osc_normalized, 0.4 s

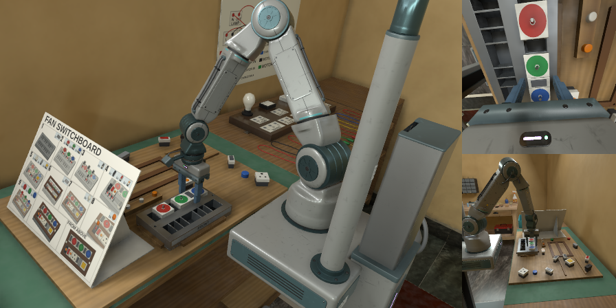R 408 121 887, 0 1 -100, 100 -2 0, 57. Base. Camera -274 821 1578, 53 -69 -48, -75 -65 10

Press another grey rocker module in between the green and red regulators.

[0.125, -0.146, 0.259, -0.001, -0.002, 0.176, -0.03, 0.000, 0.000, 0.000]
